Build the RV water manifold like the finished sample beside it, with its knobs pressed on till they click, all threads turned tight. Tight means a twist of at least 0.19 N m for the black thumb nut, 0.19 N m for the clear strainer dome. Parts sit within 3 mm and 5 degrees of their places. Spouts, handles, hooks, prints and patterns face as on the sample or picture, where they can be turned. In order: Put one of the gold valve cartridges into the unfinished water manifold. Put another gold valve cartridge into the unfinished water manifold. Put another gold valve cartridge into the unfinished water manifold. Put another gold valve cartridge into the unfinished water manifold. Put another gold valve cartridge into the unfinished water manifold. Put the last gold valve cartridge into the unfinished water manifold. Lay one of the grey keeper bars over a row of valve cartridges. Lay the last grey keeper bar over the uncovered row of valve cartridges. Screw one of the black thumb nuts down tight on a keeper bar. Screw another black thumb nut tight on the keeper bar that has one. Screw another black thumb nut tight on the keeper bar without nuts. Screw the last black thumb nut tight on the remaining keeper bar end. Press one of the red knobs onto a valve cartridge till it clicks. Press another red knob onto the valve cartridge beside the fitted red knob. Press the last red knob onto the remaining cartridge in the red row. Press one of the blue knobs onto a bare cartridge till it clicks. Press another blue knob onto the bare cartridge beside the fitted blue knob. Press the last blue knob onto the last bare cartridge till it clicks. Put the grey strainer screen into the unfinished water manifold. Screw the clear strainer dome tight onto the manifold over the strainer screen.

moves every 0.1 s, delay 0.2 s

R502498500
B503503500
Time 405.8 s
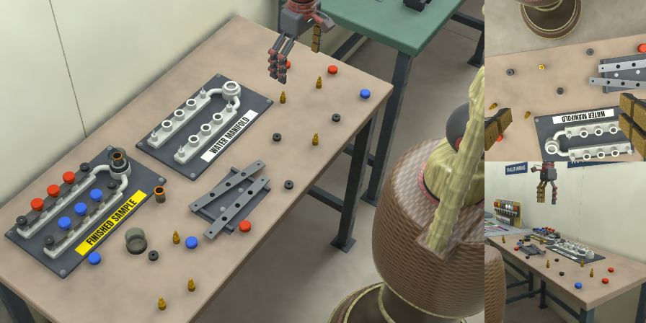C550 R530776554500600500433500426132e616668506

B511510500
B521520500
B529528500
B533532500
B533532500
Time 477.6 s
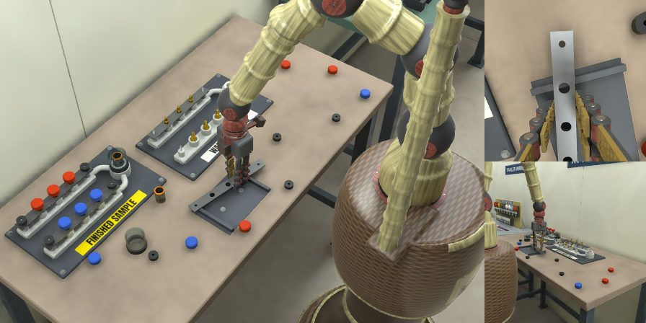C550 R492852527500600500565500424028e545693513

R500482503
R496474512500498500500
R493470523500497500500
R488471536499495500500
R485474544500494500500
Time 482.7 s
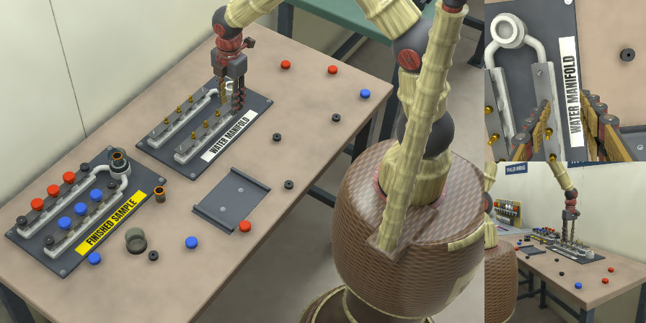C550 R490830578499600501576501434040e552689533

R553502508500508499500
R553502508500508499500
R554503508500507499500
R554504509500507499500
R554505509500508500500
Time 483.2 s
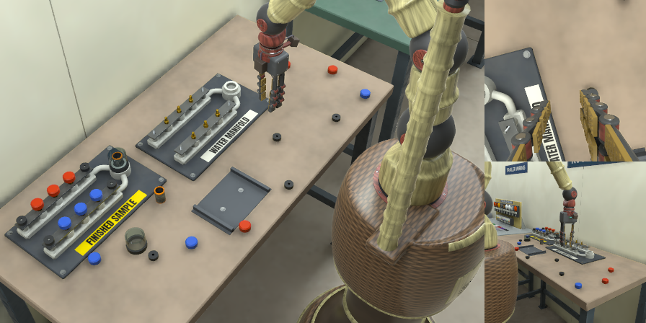C550 R518831582499600500566501425040e567684532

R554506508500507499500
R553506508500507499500
R552507508500507499500
R551508508500507499500
R546508507500507499500
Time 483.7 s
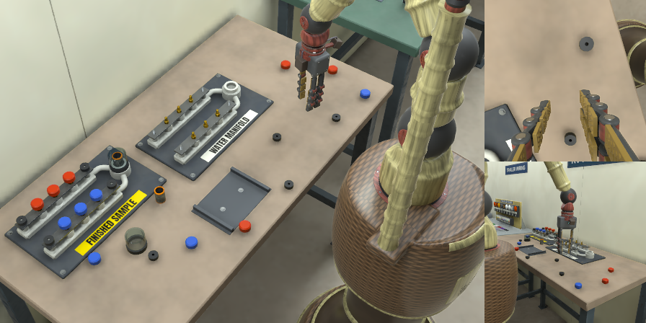C550 R546835586499600500555501417040e579681533

R539507506501506499500
R528507504501504499500
R517506503
R508503501500501499500
hold
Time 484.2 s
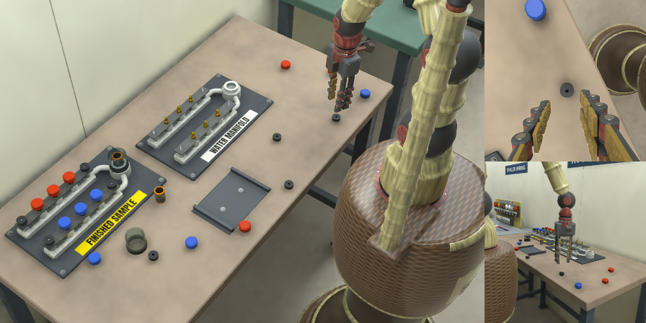C550 R566839589498600500547501412040e587682535

R500499499
hold
hold
hold
hold
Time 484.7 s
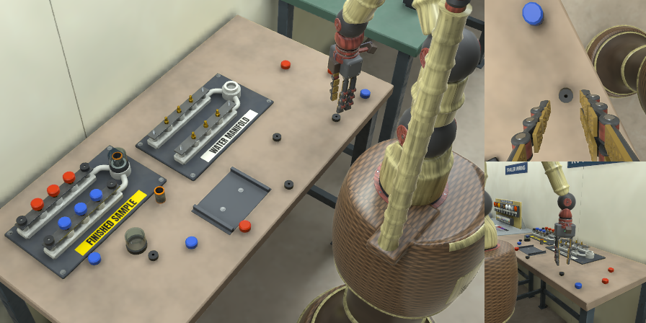C550 R567840590499600500546500411040e588682537

R500498499
hold
R500499498
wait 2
R500503499
R500509499
R500517499
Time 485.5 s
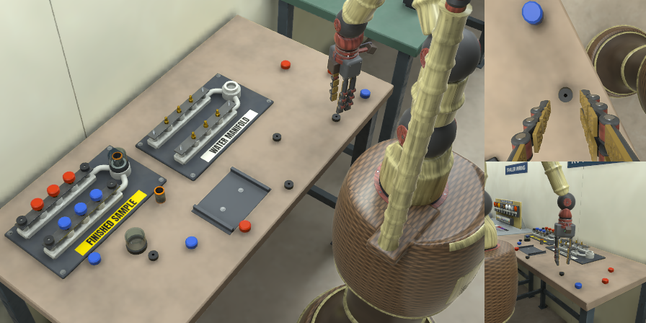C550 R567840589499600500546500411040e587682536

R500522499
R500522499
R501518499500500500460
R501513499
R501509498
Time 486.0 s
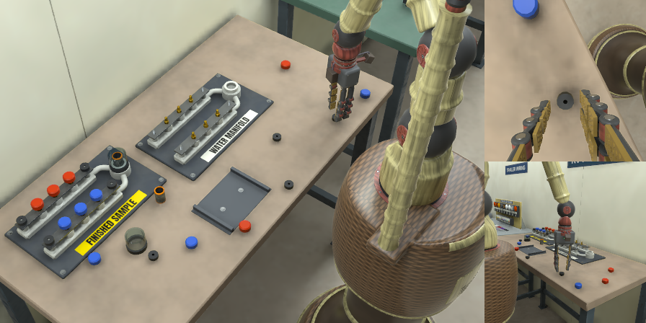C550 R566850589499600500546500411040e585687544

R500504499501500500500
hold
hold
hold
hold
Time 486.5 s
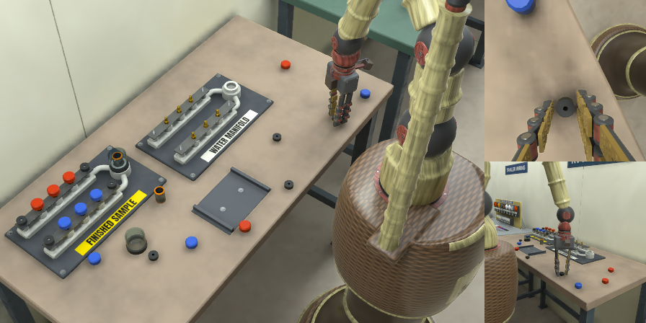C550 R567854589500600500546500411028e583690547

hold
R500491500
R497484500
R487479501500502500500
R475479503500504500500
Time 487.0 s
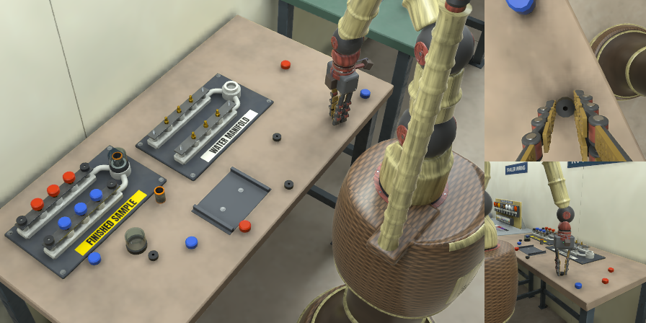C550 R566853589500600500546500411024e583690546

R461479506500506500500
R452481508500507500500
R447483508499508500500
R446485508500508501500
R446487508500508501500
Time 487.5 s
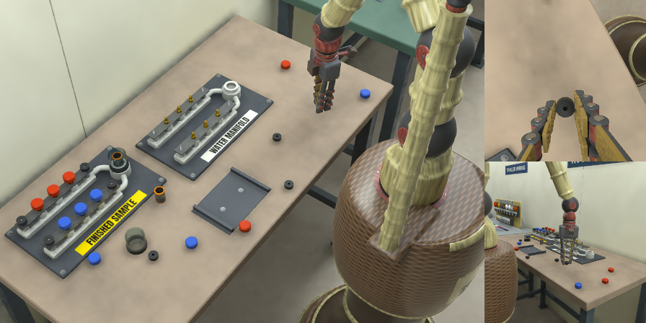C550 R551843592501600501539500408024e578686541

R446488508500508502500
R446489509500508502500
R446490509500508501500
R445491509500508501500
R445491509500508501500
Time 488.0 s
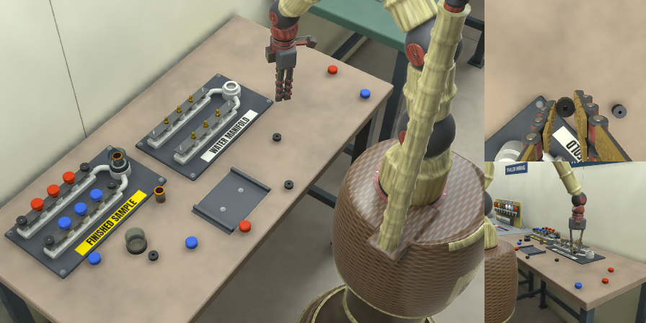C550 R522837597500600501525500403024e566689542

R446492509500508501500
R446493509500509501500
R446495509500509501500
R446496509500508501500
R451498509500507501500
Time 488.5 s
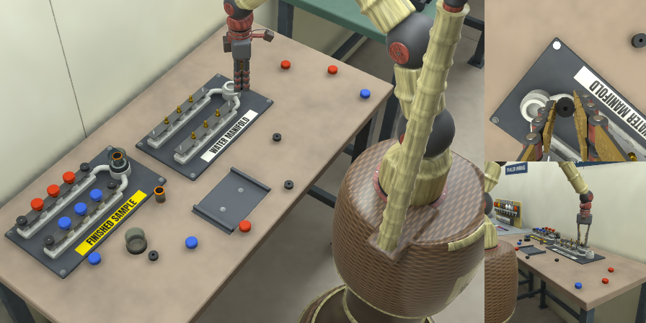C550 R492833602501600500510500400024e551696546

R459500508500506501500
R472503505501504502500
R484504503501503502500
R494502501
hold
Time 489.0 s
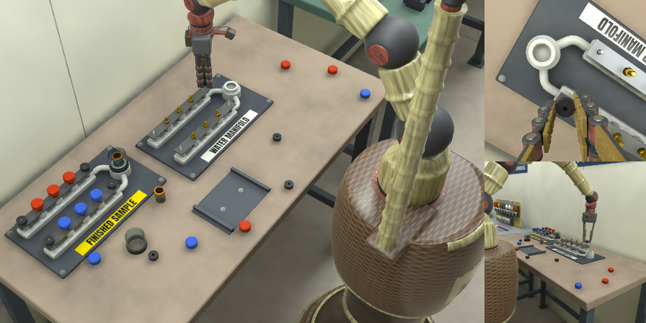C550 R468834607501600500498500400024e538707550

hold
hold
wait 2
R502498501
R503498501
hold
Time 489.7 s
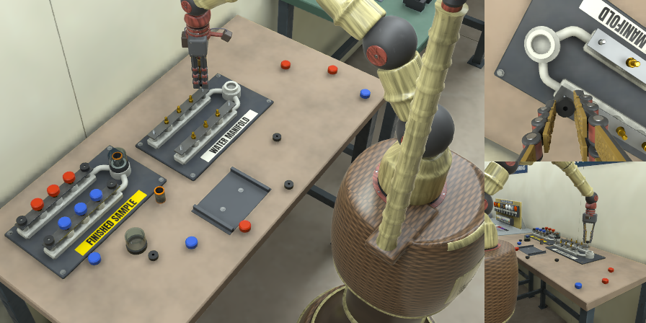C550 R466835607500600500497500400024e537708550

hold
hold
R501502499
R502506499500501500500
R502508499500508500500
R502507500500515500500
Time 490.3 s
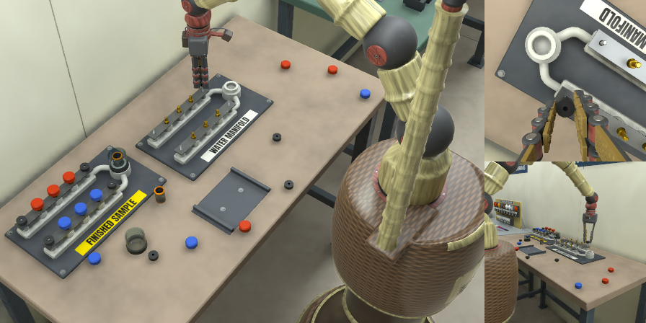C550 R467835607500600500497500400024e537708551

R501507500500518500500
R501506500500517500500
R502503500500511500500
hold
hold
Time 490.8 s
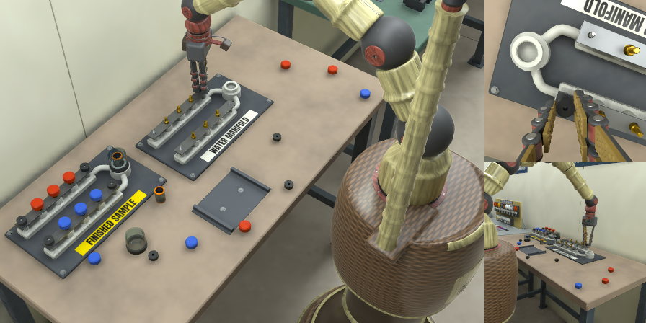C550 R467840607500600500473500404024e535711552

R501501500500522500500
R501501500500544500500
R501501500500553501500
R501501500500554500500
R501501500500555500500
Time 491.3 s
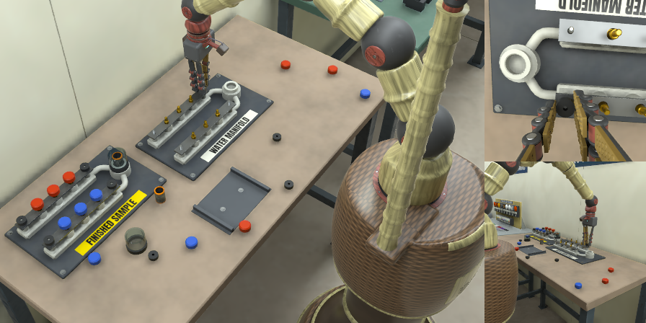C550 R467840607500600500442500418024e535711552

R501501500500555500500
R501501500500554500500
R501501500500554500500
R501501500500554500500
R501501500500554500500
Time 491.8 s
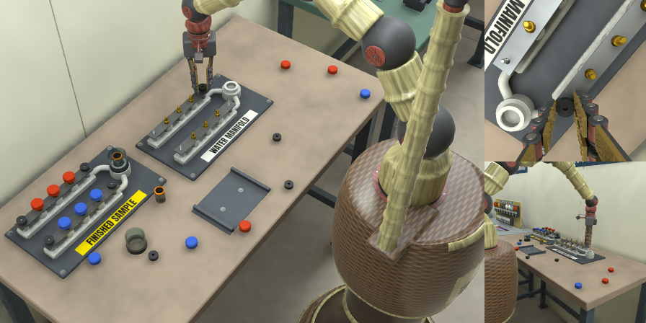C550 R467840607500600500400500503024e535711552

R501501500500555500500
R501501500500555500500
R501501500500554500500
R501501500500554500500
R501501500500554500500
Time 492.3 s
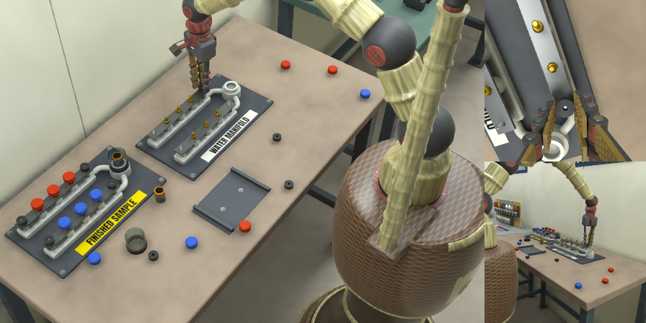C550 R467840607500600500448500585024e535711552

R501501500500552500510
R501501500500540500500
R501501501500526500500
R501501501500513500500
Re493504505
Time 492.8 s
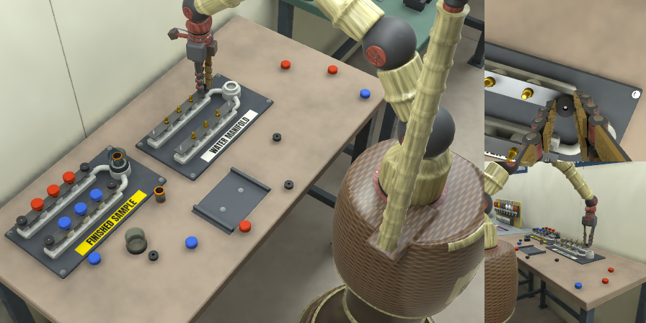C550 R467840607499600500534500594024e535711552

R501500500500501500500
hold
hold
hold
hold
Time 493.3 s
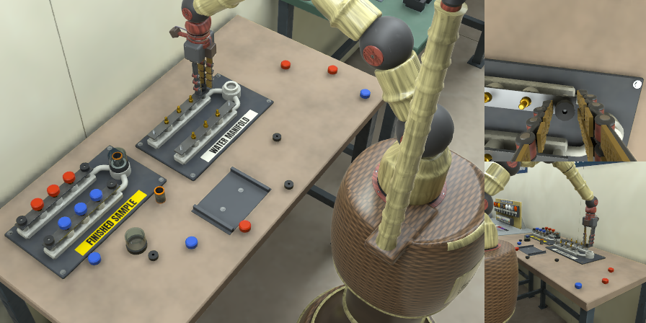C550 R466841607500600500545500589034e535711552

hold
R502498500500477500500
R502498500500455500500
R502498500500445500500
R501498500500444500500
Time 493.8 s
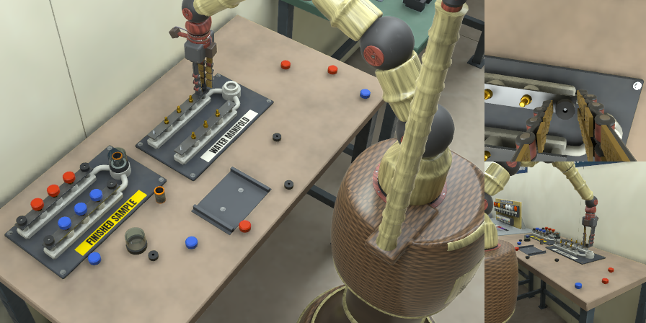C550 R467841607500600500534500594034e535711552

R501498500500444500500
R502498500500444500500
R502498500500444500500
R502498500500444500500
R501498500499444500500
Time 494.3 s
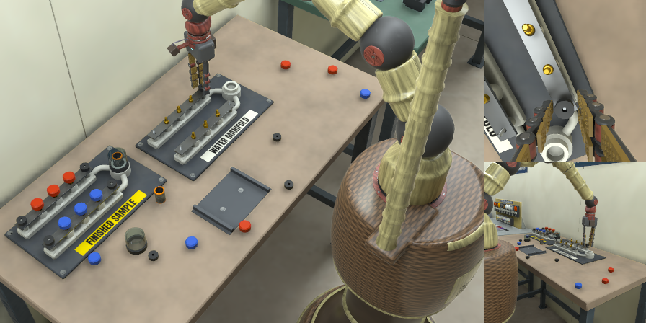C550 R467841607500600500439500579034e535711552

R501498500499444500500
R502498500500445501500
R502498499500445501500
R502498500500444500500
R501499500500444500500
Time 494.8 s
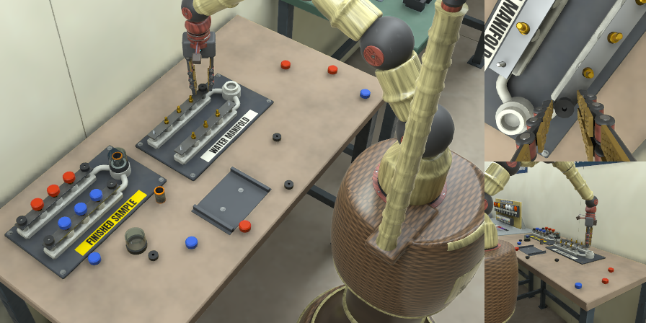C550 R467841607500600500401500489034e535711552

R501499500500444500500
R502498500500444500500
R502498500500444500500
R502498500500444501500
R501498500500444501500
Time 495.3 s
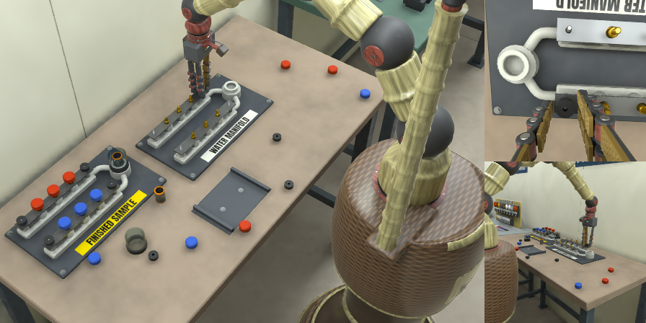C550 R467841607500600500457500410034e535711552

R501498500500444500500
R501498500500444500500
R501498500500445500500
R502498500500445501500
R502498500500444501500
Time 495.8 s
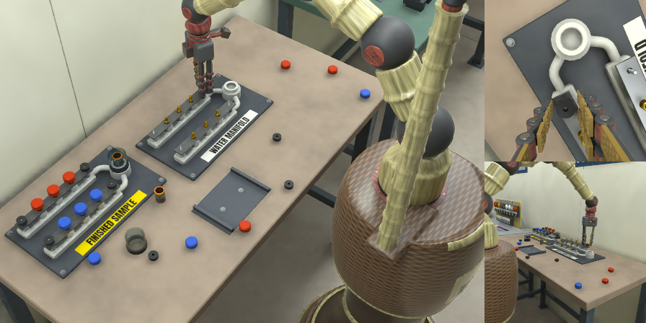C550 R467841607500600500555500416034e535711552

R502498500500444500500
R501498500500444500500
R501498499500444501500
R501498500500447501466
R502498500500459500500
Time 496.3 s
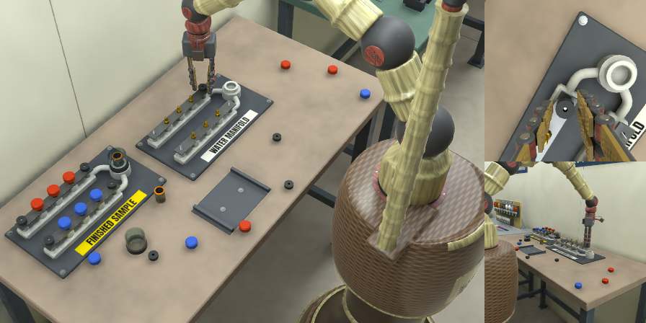C550 R467841607500600500600500503034e535711552

R502498500500474500500
R501498500500487500500
hold
hold
hold
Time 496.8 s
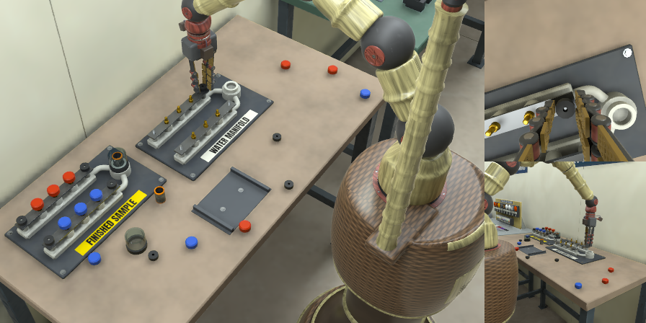C550 R467841607500600500579500562025e535711552

hold
R502499500500523501500
R502499500500546500500
R502499500500555500500
R502499500500555500500
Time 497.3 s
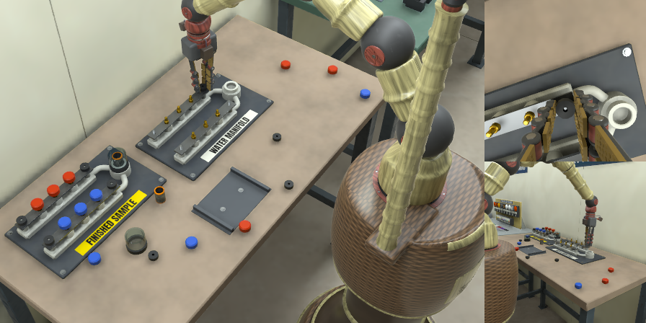C550 R467841607500600500585500552024e535711552

R501499500500556500500
R501499499500556500500
R501499499500556500500
R501499500500556500500
R501499500500556500500
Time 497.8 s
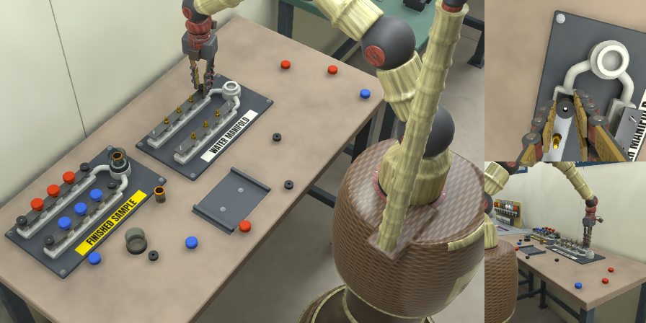C550 R467841607500600500590500455024e535711552

R501499500500556500500
R501499500500556500500
R501499500500556500500
R500499500500556500500
R500499500500556500500
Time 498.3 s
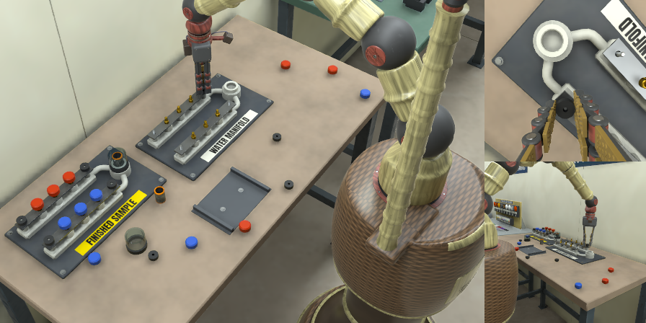C550 R467841607500600500509500400024e535711552

R500499500500556500500
R501499500500556500500
R501499501500556500500
R501499501500556500500
R501499501500556500500
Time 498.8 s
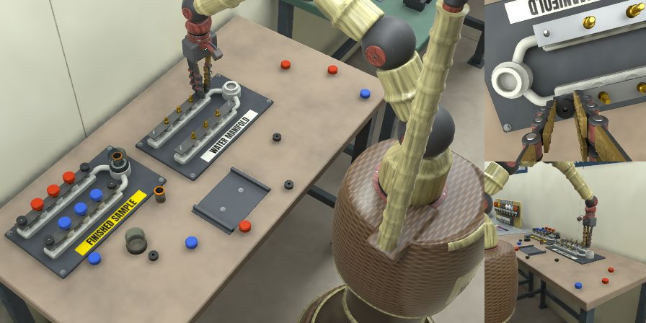C550 R467841607500600500420500440024e535711552

R501499501500556500500
R501499501500556500500
R501499501500556500500
R501499501500556500500
R501499501500556500500
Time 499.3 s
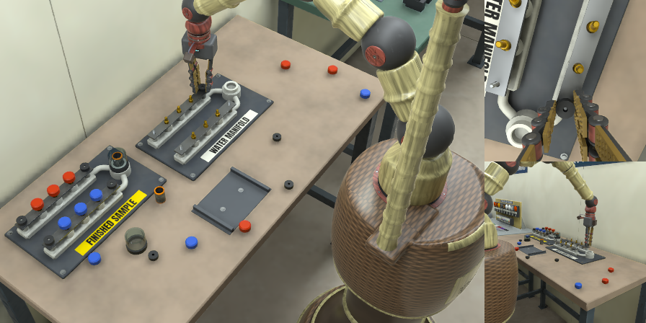C550 R467841607500600500407500537024e535711552

R501499501500556500500
R502499501500556500500
R502499501500556500500
R502499500500553500510
R502499500500541500500
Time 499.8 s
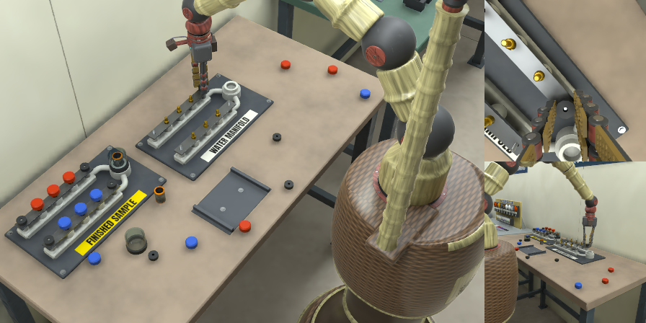C550 R467841607499600500483500599024e535711552

R502499500500526500500
R502499500500513500500
Re493503506
hold
R501498500
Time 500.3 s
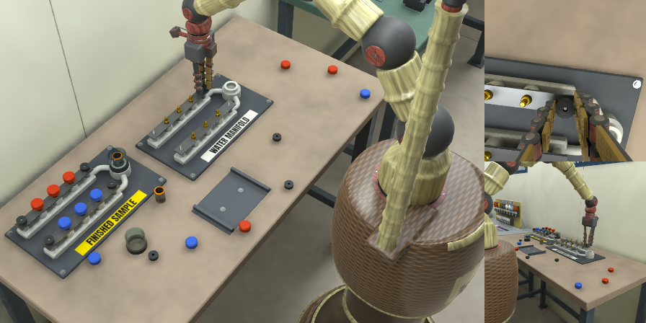C550 R467841607500600500545500589028e535711552

hold
hold
hold
R502498500500477500500
R501498500500455500500
R501498500500445500500
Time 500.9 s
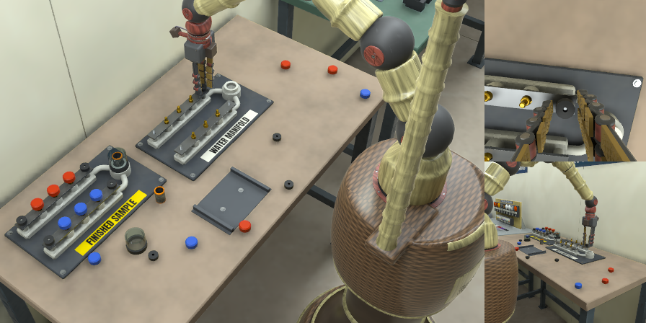C550 R467841607500600500546500589034e535710552

R502498500500444500500
R502498500500444500500
R502498500500444500500
R501498500500444500500
R501498500500444500500
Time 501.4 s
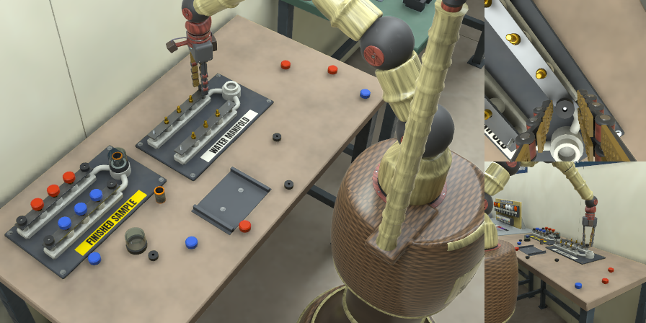C550 R467841607500600500456499590034e535711552

R502498500499445500500
R502499500499445500500
R502499500500444500500
R502498500500444501500
R501497499500444501500
